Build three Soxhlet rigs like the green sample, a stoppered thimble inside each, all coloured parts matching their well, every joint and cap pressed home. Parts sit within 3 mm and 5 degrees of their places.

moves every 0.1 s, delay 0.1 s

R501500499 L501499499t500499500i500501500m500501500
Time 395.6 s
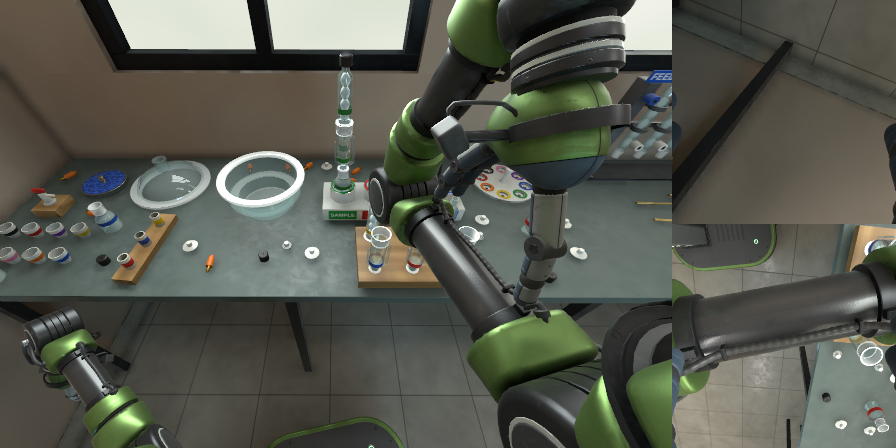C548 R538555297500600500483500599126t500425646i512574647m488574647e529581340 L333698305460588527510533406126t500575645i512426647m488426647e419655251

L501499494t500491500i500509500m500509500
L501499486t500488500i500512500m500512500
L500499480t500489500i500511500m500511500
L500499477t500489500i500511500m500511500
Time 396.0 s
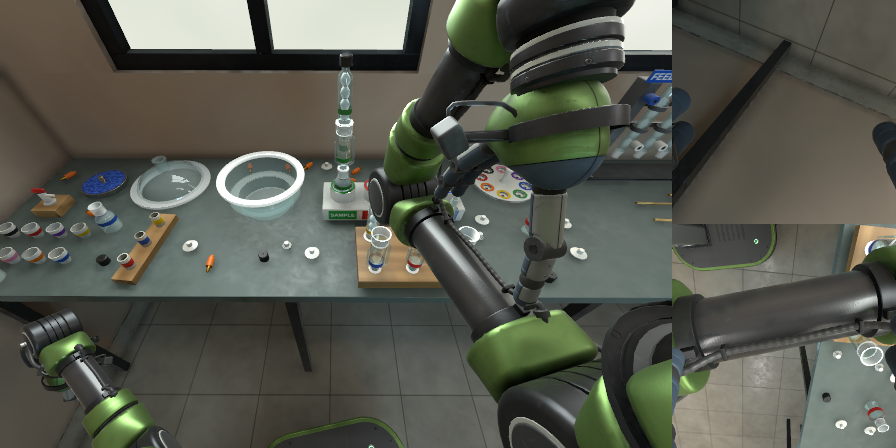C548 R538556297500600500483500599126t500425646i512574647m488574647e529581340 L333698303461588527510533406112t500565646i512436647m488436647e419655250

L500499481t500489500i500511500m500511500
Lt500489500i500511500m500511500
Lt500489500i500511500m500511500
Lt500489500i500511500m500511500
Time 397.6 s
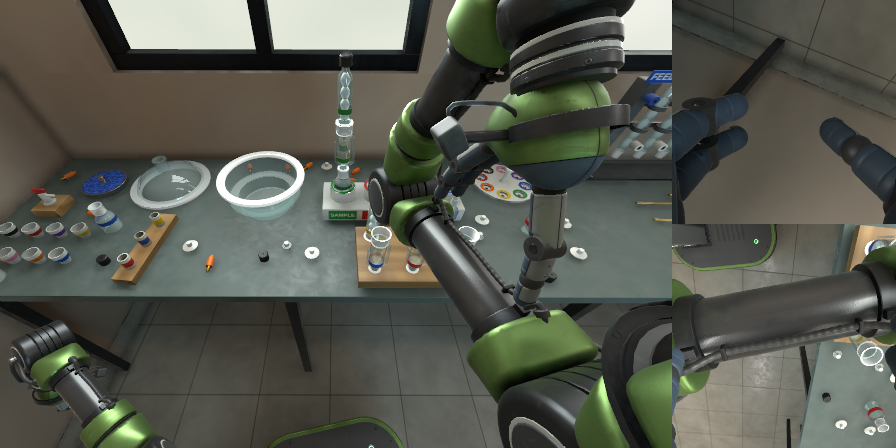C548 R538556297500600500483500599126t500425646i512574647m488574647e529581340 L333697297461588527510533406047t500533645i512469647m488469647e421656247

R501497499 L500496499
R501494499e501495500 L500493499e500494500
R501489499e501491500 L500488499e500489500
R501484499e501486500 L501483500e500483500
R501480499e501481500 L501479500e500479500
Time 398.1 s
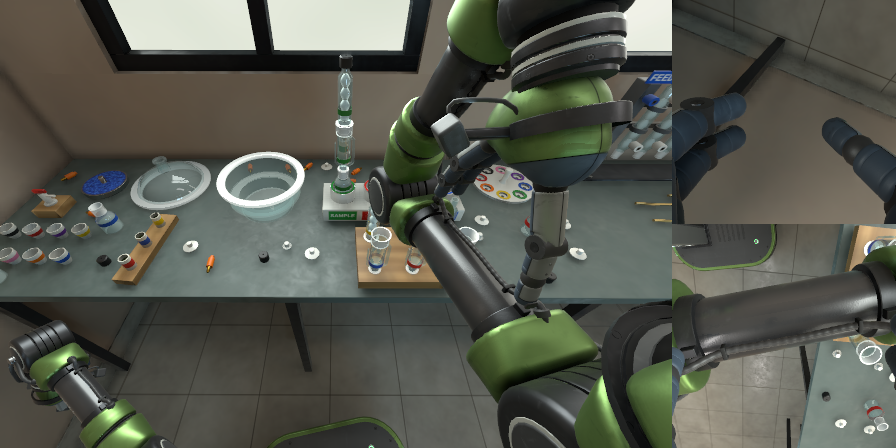C548 R538555297500600500483500599126t500425646i512574647m488574647e529580340 L333697297460588527510533406048t500533646i512468647m488468647e421656247

R501475499e500476500 L501474500e500475501
R501470499e500472500 L501469500e499472501
R501466499e500467501 L500465499e499471501
R501466499e500467501 L500465499e499471501
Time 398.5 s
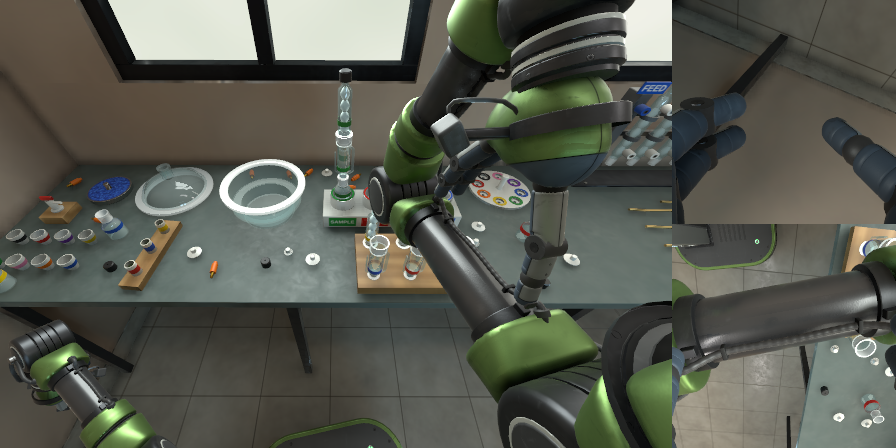C548 R538555297500600500483500599126t500425646i512574647m488574647e529580340 L333697297461588527510533406048t500533646i512468647m488468647e421656247

R501469499e501470500 L500468499e499471501
R501470499e501471500 L501469500e500471501
R501471499e501472500 L501470500e500471501
R502472499e501473500 L501472500e500471500
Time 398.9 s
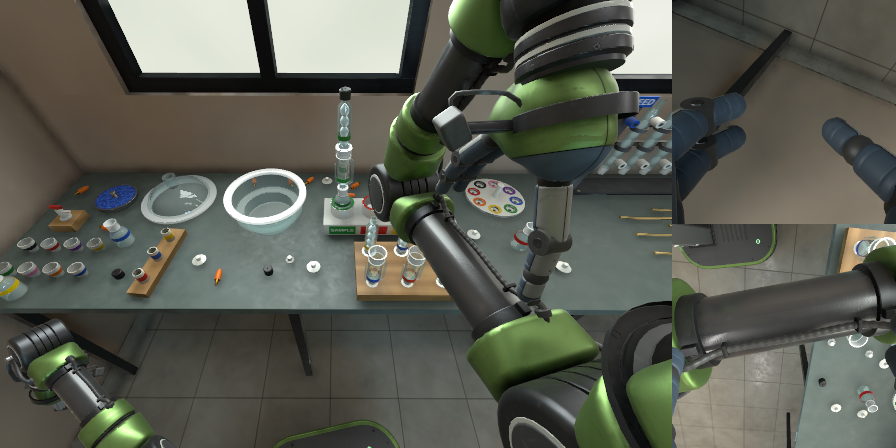C548 R538554297500600500483500599126t500425646i512574647m488574647e529579341 L333696297461588527510533406048t500533646i512468647m488468647e421656247

R502472499e501473500 L501471499e500471500
R501471499e501473500 L501471499e500471500
R501472499e500473500 L501471499e500471500
R501471499e500472500 L500470499e499471501
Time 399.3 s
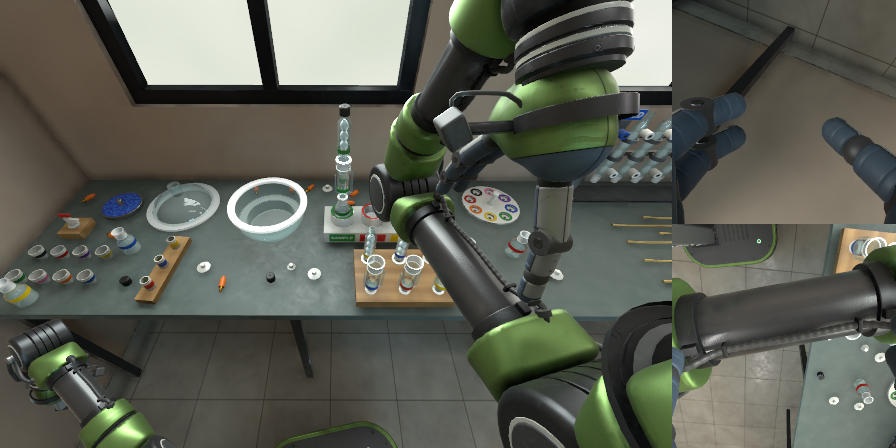C548 R538554297500600500483500599126t500425646i512574647m488574647e529579341 L333696297461588527510533406048t500533646i512468647m488468647e421656247

R501472498e500473500 L500471499e499471501
R501470498e500471500 L500469500e499471501
R501471499e500472500 L501470500e500471501
R501471499e500473500 L501471500e500471500
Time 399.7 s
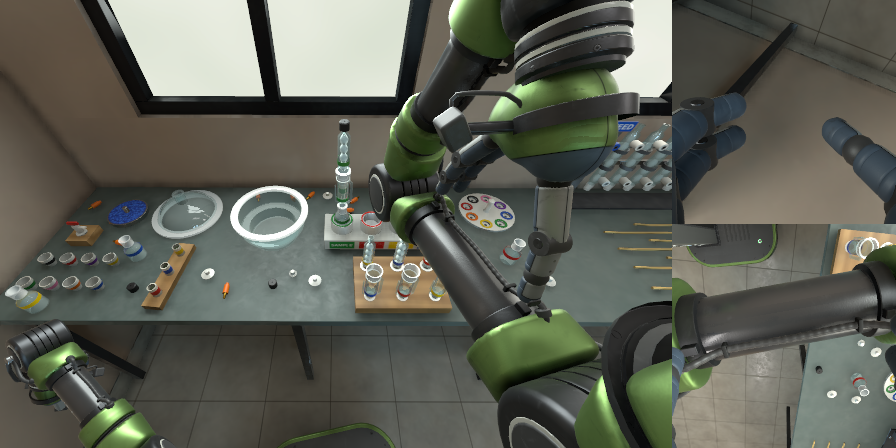C548 R538554297500600500483500599126t500425646i512574647m488574647e529579341 L333696297461588527510533406048t500533646i512468647m488468647e421656247

R501471499e501472500 L501470499e500471500
R502471499e501473500 L501471499e500471500
R502472499e501473500 L501471499e500471500
R502471499e501473500 L501471499e500471501
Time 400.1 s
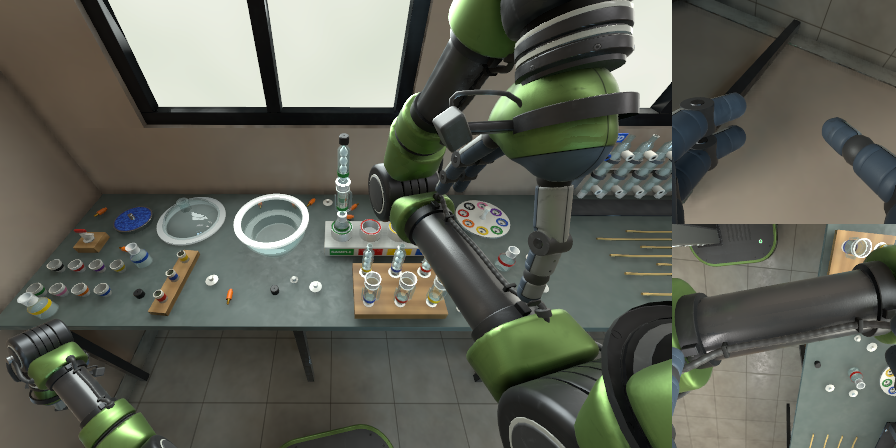C548 R538554297500600500483500599126t500425646i512574647m488574647e529579341 L333696297461588527510533406048t500533646i512468647m488468647e421656247

R501471499e500472500 L501470499e499471501
R501471499e500473500 L500470499e499471501
R501471499e500473500 L500470499e499471501
R501471498e500473500 L500470500e499471501
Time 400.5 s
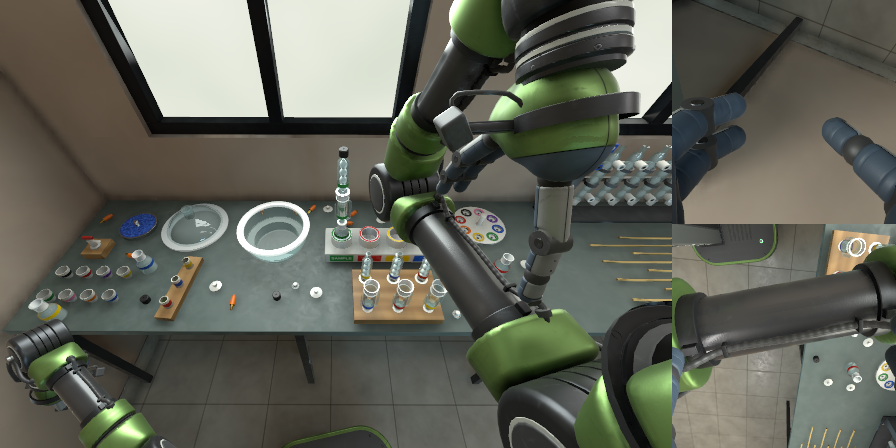C548 R538554297500600500483500599126t500425646i512574647m488574647e529579341 L333696297461588527510533406048t500533646i512468647m488468647e421656247

R501472498e500473500 L501471500e500471501
R501471498e500472500 L501470500e500471501
R501472499e500473500 L501471499e500471500
R501472499e501473500 L501471499e500471500
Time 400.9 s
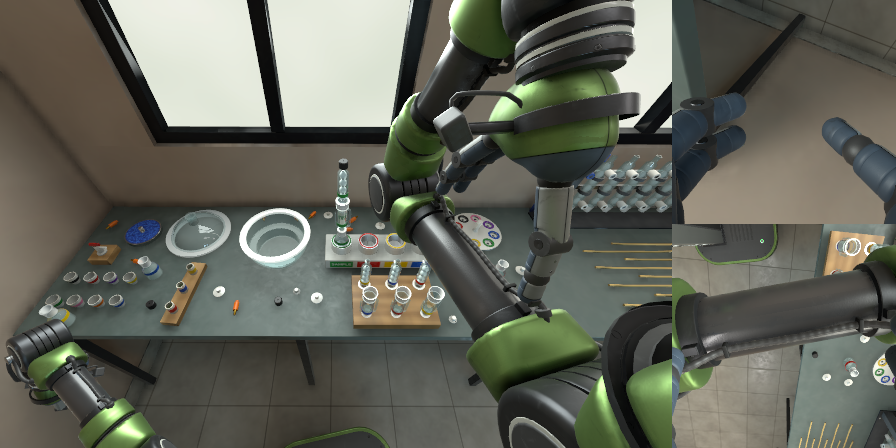C548 R538554296500600500483500599126t500425646i512574647m488574647e529579341 L333696297461588527510533406048t500533646i512468647m488468647e421656247

R501471499e501473500 L501471499e500471500
R502471499e501472500 L501470499e500471501
R502471499e501472500 L501470499e499471501
R502472499e501474500 L501471499e500471501
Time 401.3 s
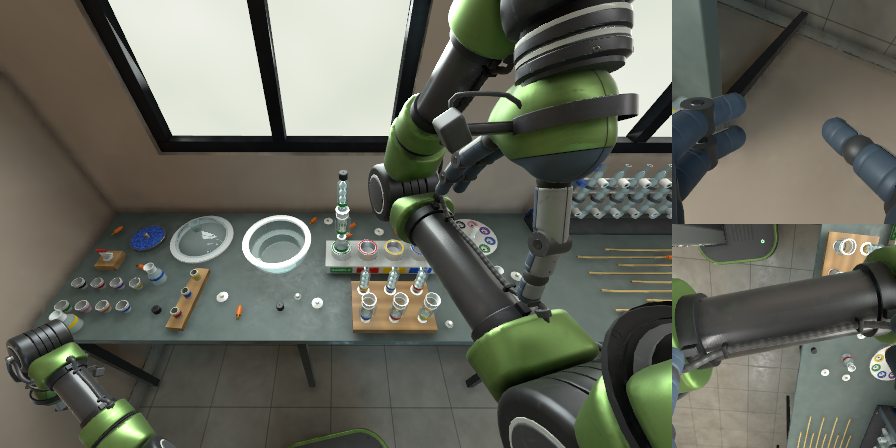C548 R538554297500600500483500599126t500425646i512574647m488574647e529579340 L333696297461588527510533406048t500533646i512468647m488468647e421656247

R501475499e500476499 L501474499e500471500
R501479499e500481499 L501478499e500473500
R501484498e500485499 L501483499e500479500
R501489498 L501488499e500486501
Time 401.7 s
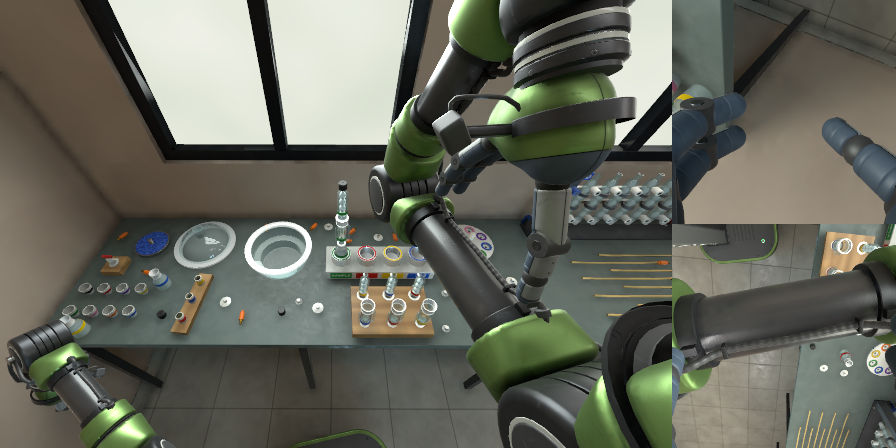C548 R538555297500600500483500599126t500425646i512574647m488574647e529580340 L333697297461588527510533406048t500533646i512468647m488468647e421656247

hold
hold
hold
R502498500499500499500t500501500i500499500m500499500
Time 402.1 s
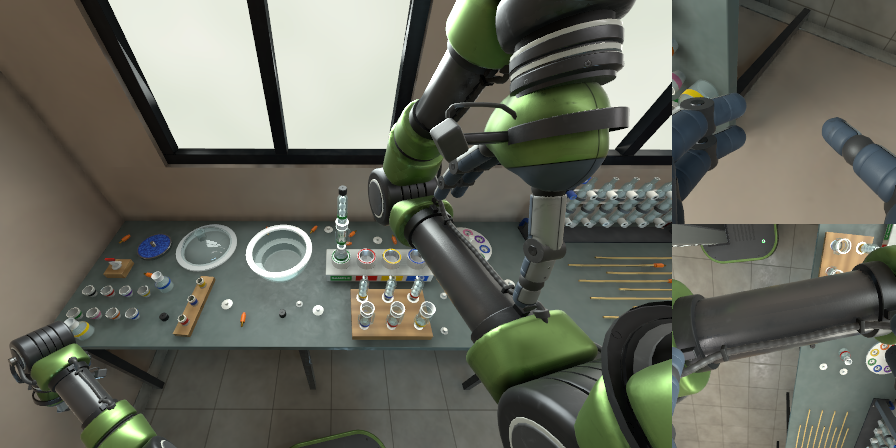C548 R538556296500600500483500599126t500425646i512574647m488574647e529581340 L333698297461588527510533406048t500533646i512468647m488468647e421656246

R503495501491498494500t500509500i500491500m500491500
R504491503480496487500t500512500i500488500m500488500
R506482506469493477500t500511500i500489500m500489500
R509473510461490469500t500510499i500490499m500490499 L500499500
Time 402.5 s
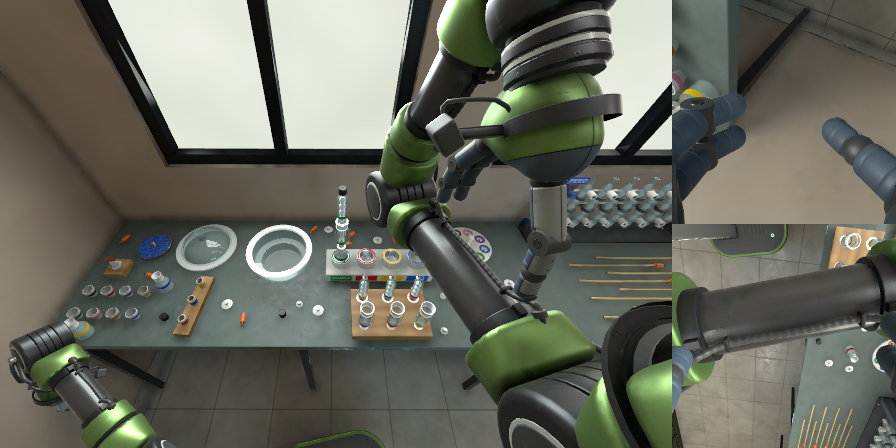C548 R538555297505600492482509598115t500433646i512565647m488565647e527583339 L333697297461588527510533406048t500533646i512468647m488468647e421656247

R512463514458488462500t500511500i500489500m500489500
R515456517458486458500t500511500i500489500m500489500
R519448519462484455500t500512500i500488500m500488500
R522442521465481453500t500511500i500489500m500489500
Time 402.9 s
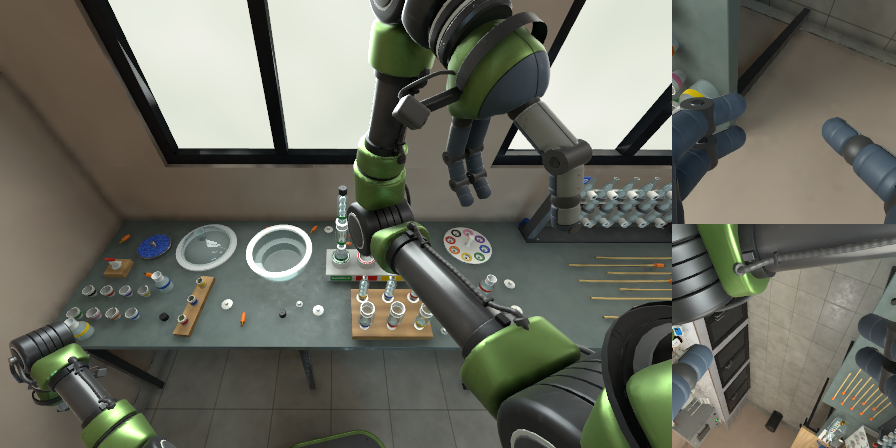C548 R543544299542579454484556581089t500446646i512552647m488552647e519596333 L333698297461588527510533406048t500533646i512468647m488468647e422656246

R525435524470478451500t500511500i500489500m500489500
R526430526474476450500t500511500i500488500m500488500
R527427528480474451500t500503500i500498500m500498500
R528427529483472452500t500516497i500488498m500488498
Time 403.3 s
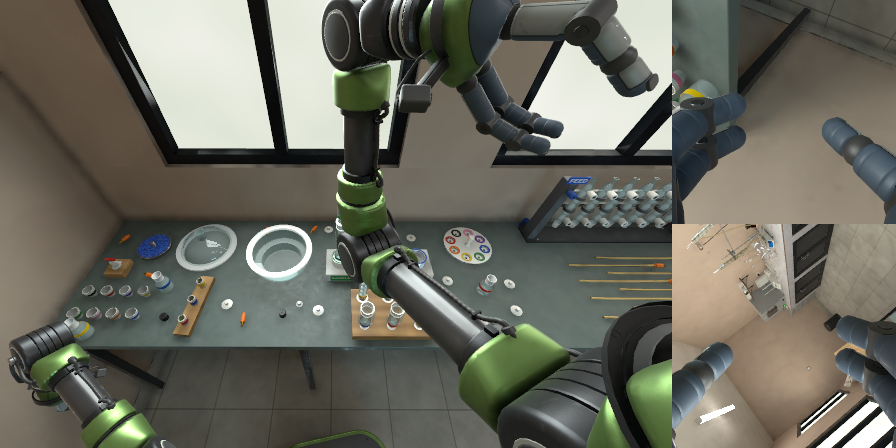C548 R551524307581528448506584554062t500460646i512539647m488539647e515607327 L333697297461588527510533406048t500533646i512468647m488468647e422656246

R529428528487471453500t500505500i500495500m500495500
R529431527489471455500t500514497i500488498m500488498
R529434526490470456500t500497501i500500501m500500501
R529439526490471456500
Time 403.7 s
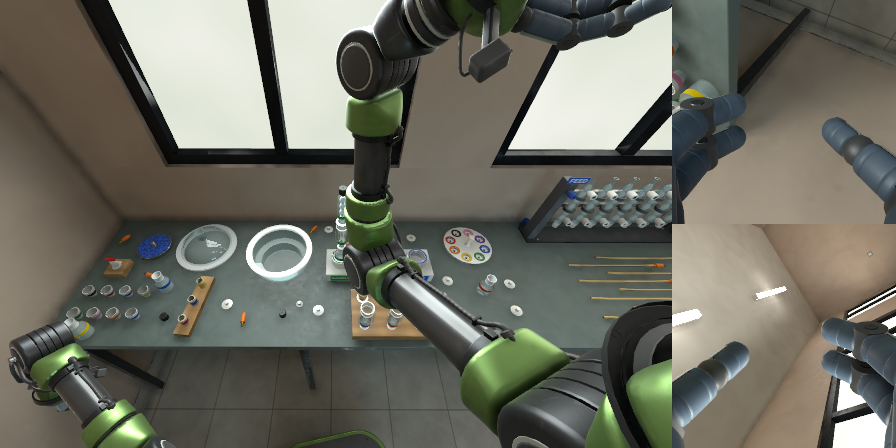C548 R559500317593475474534582546043t500470645i512530646m488530646e519613325 L333698297461588527510533406048t500533646i512468647m488468647e422656246

R529445525488471456500i500504501m500504501
R527453524487473456500
R523466519486477461500
R519478514485482466500
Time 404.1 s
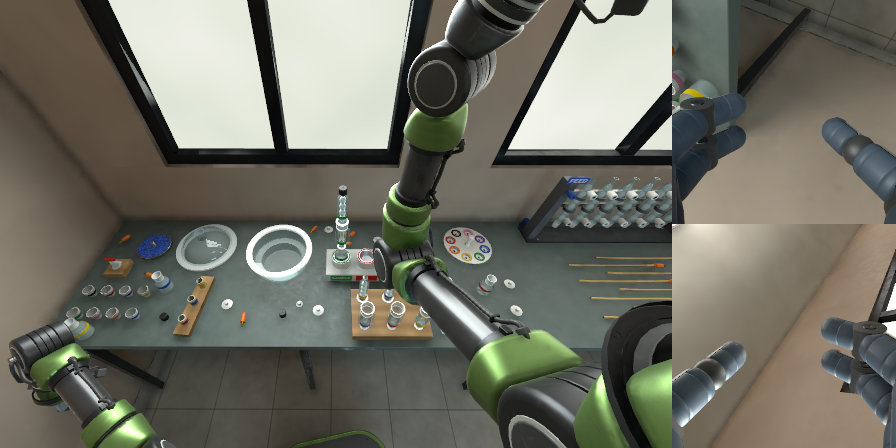C548 R567480327574433508555567550048t500467646i512532647m488532647e536615329 L333698297461588527510533406048t500533646i512468647m488468647e422656246

R516486511485486471500
R516494510481487471500
R518505513474486468500
R521524515465483466500
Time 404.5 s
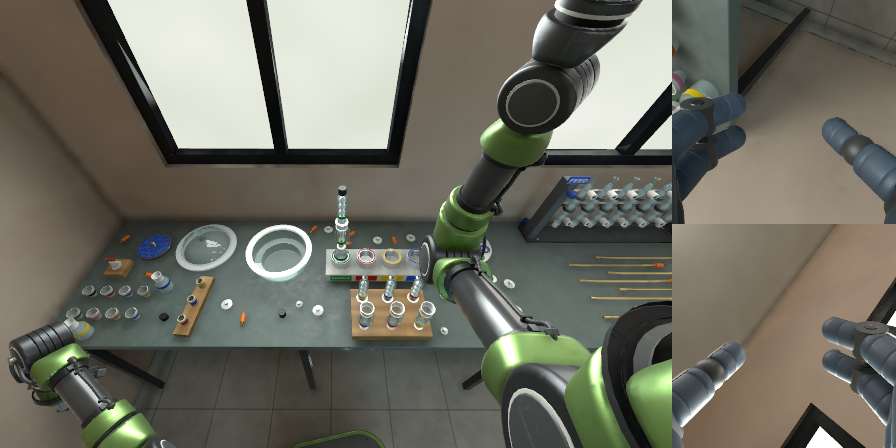C548 R571474333544416532567554551049t500466646i512532647m488532647e560616328 L333697297461588527510533406048t500533646i512468647m488468647e421656246

R523545516458479467500
R523567513452477472500
R522586510448476478500
R519600506445478484500
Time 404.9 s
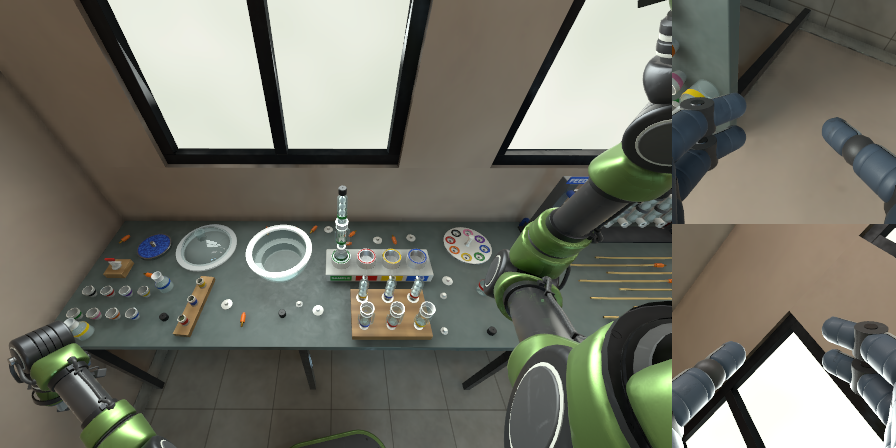C548 R577485340505429570575549545049t500466646i512532647m488532647e592619315 L333697297461588527510533406048t500533646i512468647m488468647e421656246

R517610503445481489500
R515616499445485494500
R514619497447488498500
R513620494448492500500
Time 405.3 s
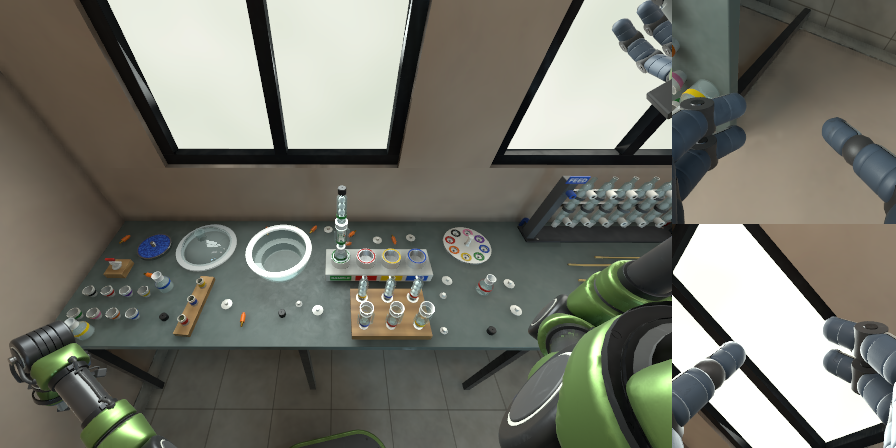C548 R582520343479480596574561529049t500466646i512532647m488532647e606627294 L333697297460588527510533406048t500533646i512468647m488468647e421656247

R512620492450495502500
R511620490451499503500
R509620488452503505500
R508620487452507505500
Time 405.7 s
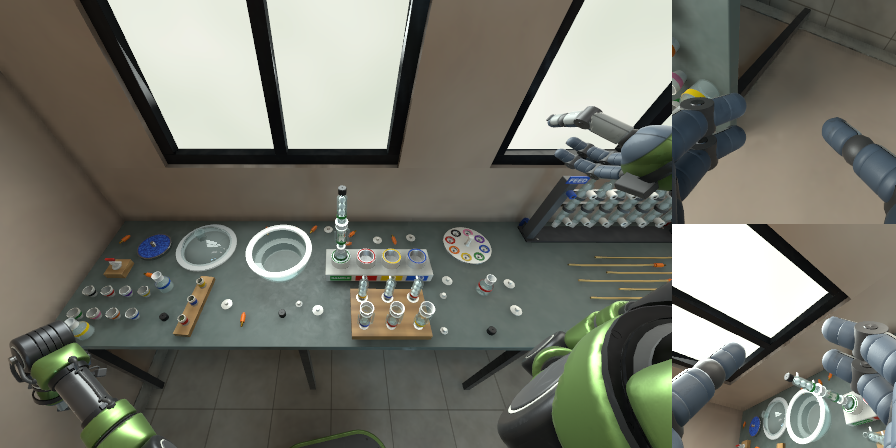C548 R586559342472532590571570497049t500466646i512532647m488532647e601638282 L333697297460588527510533406048t500533646i512468647m488468647e421656247

R507621486452511506500
R506621486453514506500
R506621486453516506500
R504617488458516506500
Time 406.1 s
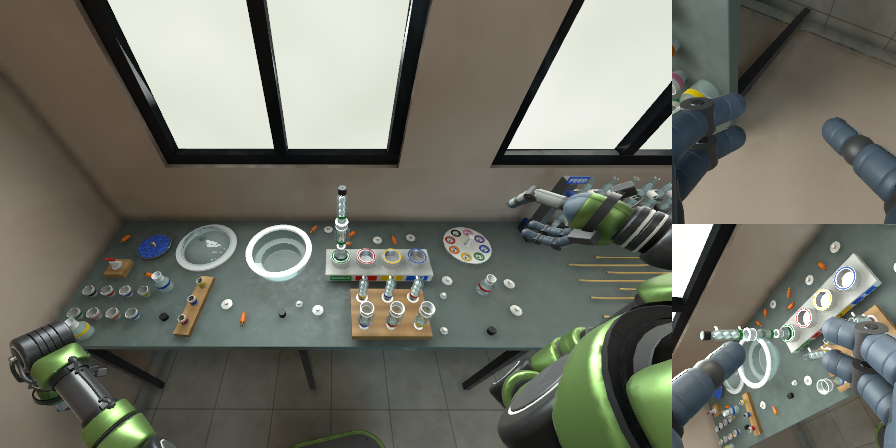C548 R589599338475571566563563456049t500466646i512532647m488532647e586649274 L333697297460588527510533406048t500533646i512468647m488468647e421656247

R503610493466513506500
R501591497477508504500
R500565501489503501500
R500538502
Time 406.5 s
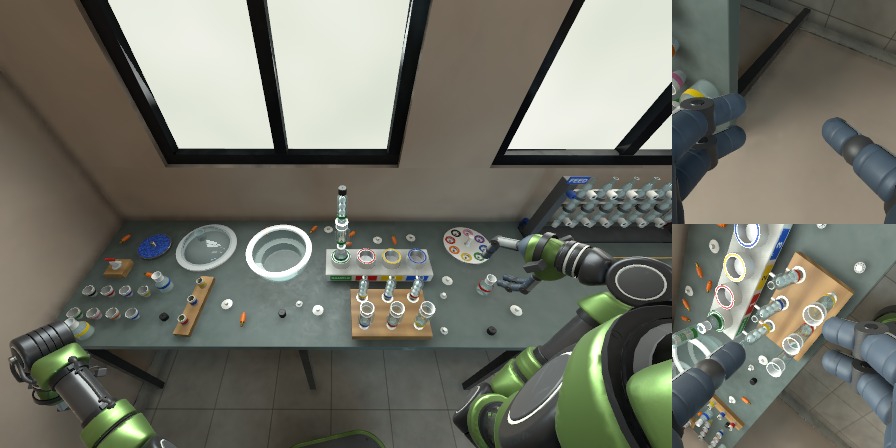C548 R590635335477590537550543425049t500466646i512532647m488532647e568657265 L333697297460588527510533406048t500533646i512468647m488468647e421656247

R500518502
hold
hold
R501500499
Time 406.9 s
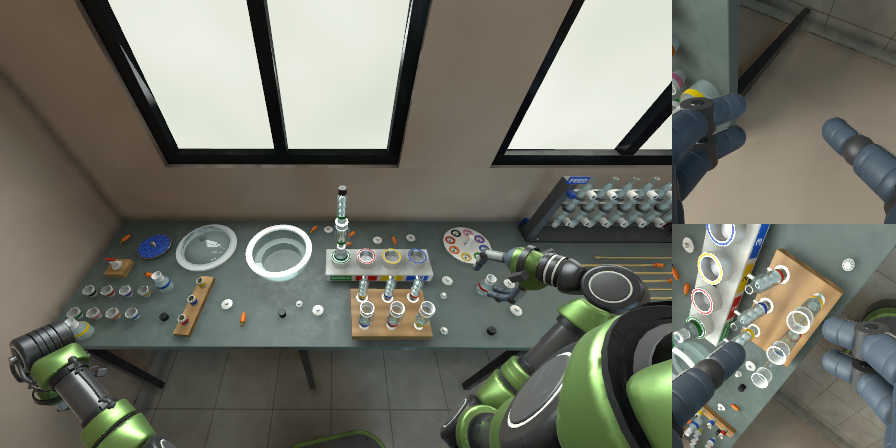C548 R590645335477591533550541424049t500466646i512532647m488532647e563658261 L333697297460588527510533406048t500533646i512468647m488468647e421656247

hold
R502501500t500504500i500495500m500495500 L501499499501499500500
R508506506497503501500t500505499i500496499m500496499 L502498499505495501500
R517515514493507503500t500517496i500487497m500487497 L504496499510489501500
R529526526489512505500t500504499i500497499m500497499 L507493499515481501500
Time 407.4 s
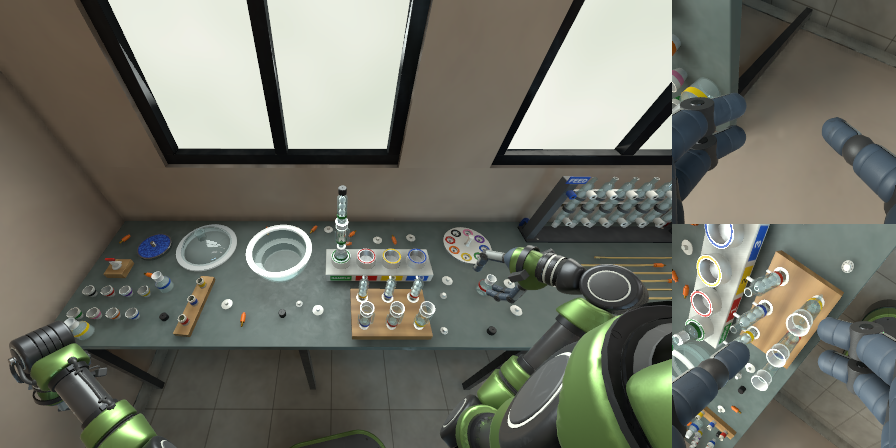C548 R591646336477592533549540422041t500470645i512529646m488529646e563658261 L333697298460587528512536407048t500533646i512468647m488468647e421656247

R539537535486516506500t500513497i500489498m500489498 L511489500520475501500
R546543542485519504500t500494502i500504502m500504502 L514486500523470500500
R549547545485520502500 L516483501525468499500
R550549545485521500500 L517481500525468497500
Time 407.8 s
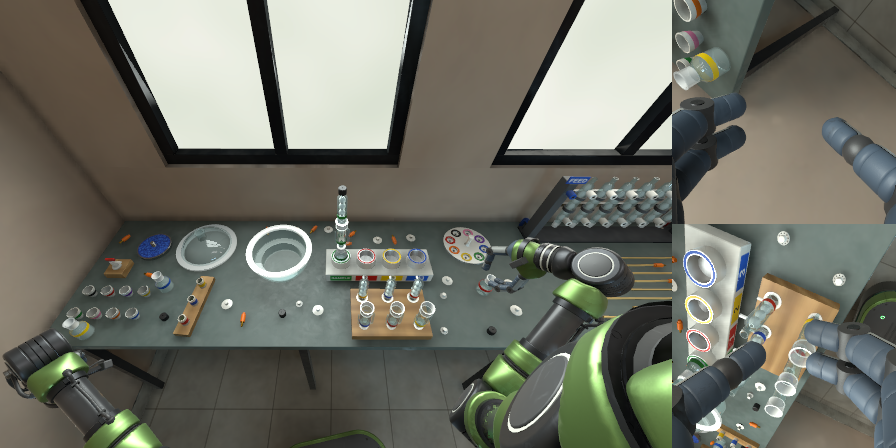C548 R603657347476594523533530410028t500477644i512523646m488523646e569656267 L336694298450580534535554423048t500533646i512468647m488468647e425658243

R550549545486521498500 L518479500525468496500
R550550545486520495500i500501500m500501500 L518478500525468494500
R549551545487519492500 L519477501524467492500
R548553544487518489500 L520476501524468490500
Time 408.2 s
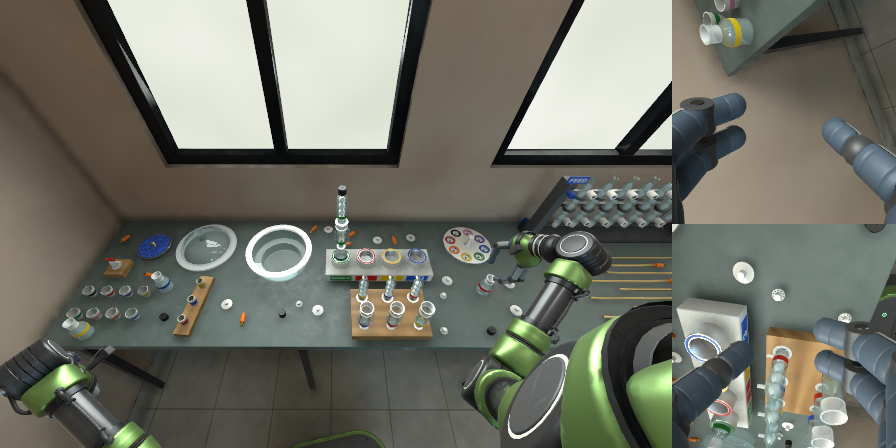C548 R619673361481597511512514402038t500472645i512527647m488527647e576652277 L342687298441573535559568457048t500533646i512468647m488468647e431659239

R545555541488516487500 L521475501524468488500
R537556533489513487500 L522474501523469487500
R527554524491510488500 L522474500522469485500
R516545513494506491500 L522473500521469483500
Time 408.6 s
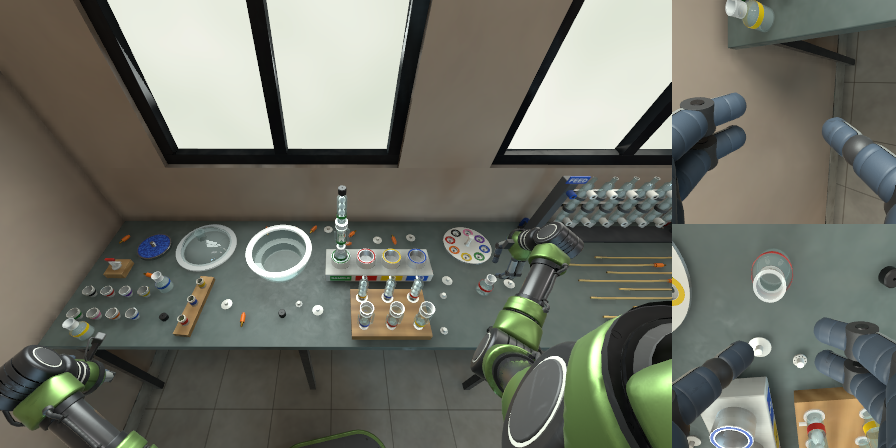C548 R633691373493600500496499400038t500472645i512527647m488527647e582646288 L348679299439572532576565499048t500533646i512468647m488468647e434659236

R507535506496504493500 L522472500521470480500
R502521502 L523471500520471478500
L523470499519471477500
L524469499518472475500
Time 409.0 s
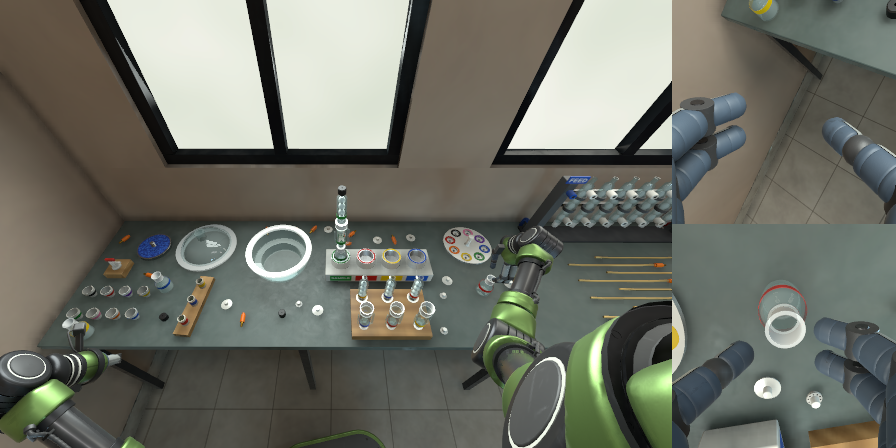C548 R636702376500600495492495400038t500472645i512527647m488527647e582643292 L355670299445578530582544538048t500533646i512468647m488468647e436660234

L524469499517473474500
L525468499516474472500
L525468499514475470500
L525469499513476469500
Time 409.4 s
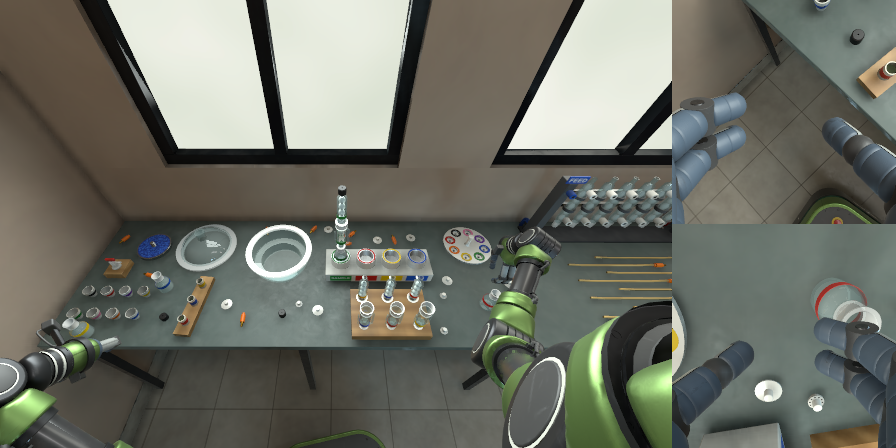C548 R636702376500600495491495401038t500472645i512527647m488527647e582643292 L364661299459586530574512567048t500533646i512468647m488468647e435659235

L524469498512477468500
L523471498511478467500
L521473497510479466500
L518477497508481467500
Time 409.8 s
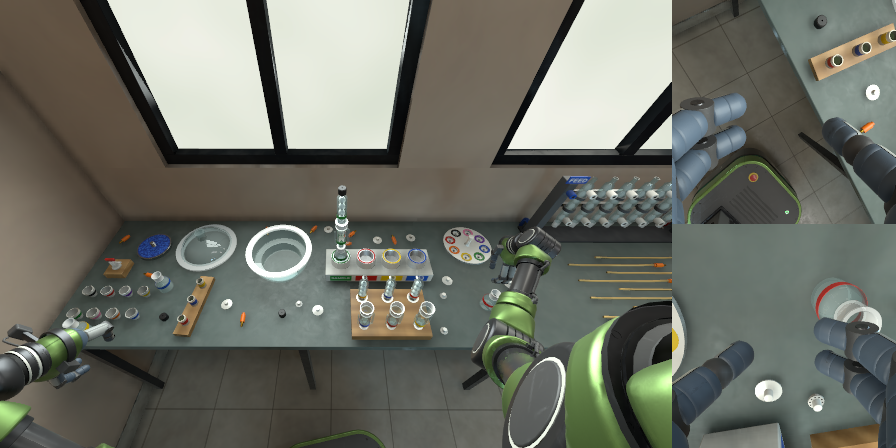C548 R636702376500600495491495401038t500472645i512527647m488527647e582643292 L372651299483593534553480582048t500533646i512468647m488468647e431659236

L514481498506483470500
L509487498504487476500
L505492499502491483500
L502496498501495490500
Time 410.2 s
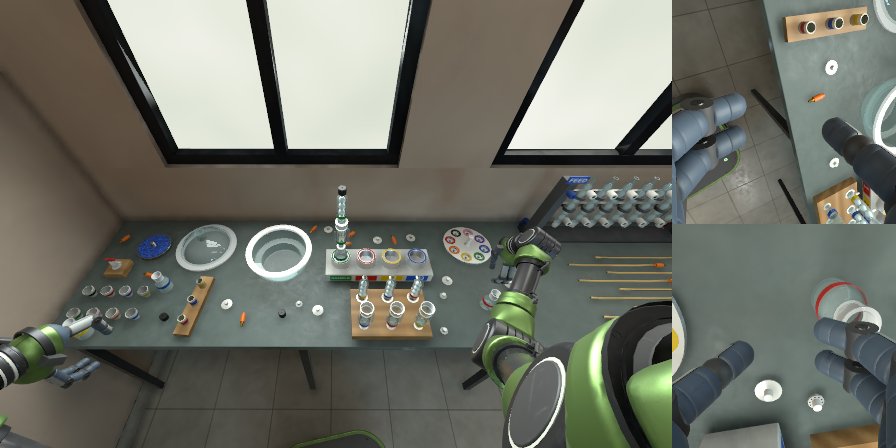C548 R636702376500600495491495401038t500472645i512527647m488527647e582643292 L377645299506592539528461588048t500533646i512468647m488468647e428659237

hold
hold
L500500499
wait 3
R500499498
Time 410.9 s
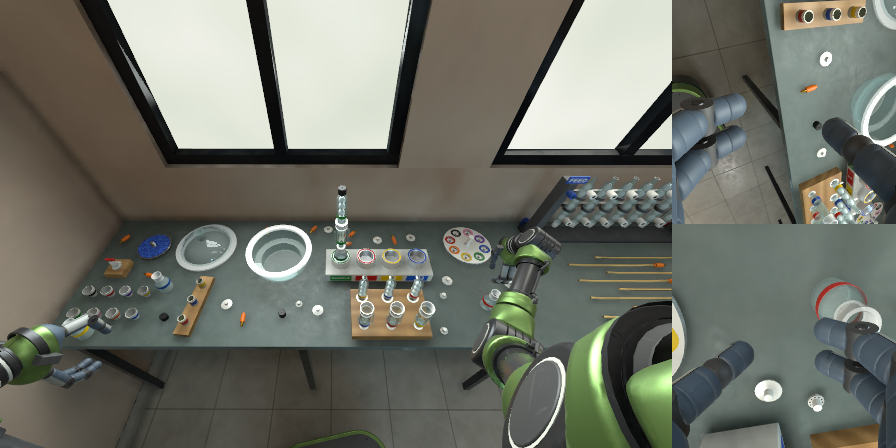C548 R636702376500600495491495401038t500472645i512527647m488527647e582643292 L378645299510591539523460589048t500533646i512468647m488468647e427659237

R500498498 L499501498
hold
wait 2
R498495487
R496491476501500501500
